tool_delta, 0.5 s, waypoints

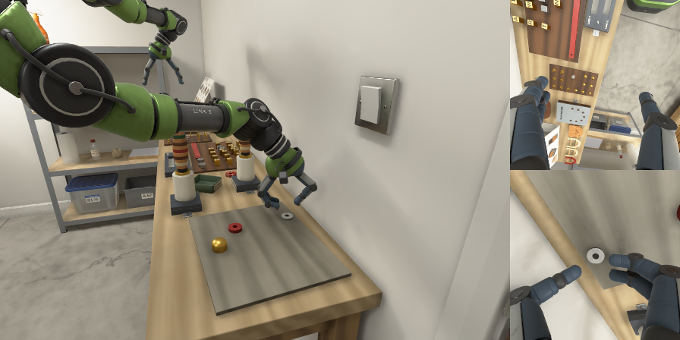R 78 341 631, 9 99 5, -100 9 4, 35, tips 0 -26 129, 12 26 131, -12 26 131. L -387 86 1259, 0 100 0, -92 0 -40, 126, tips 0 75 145, 12 -74 147, -12 -74 147. Base. Camera 383, 0 36 93, 100 0 0

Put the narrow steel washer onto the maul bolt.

R501502533500501509499t500500500i500500500m500500500 L500500500 B500500500
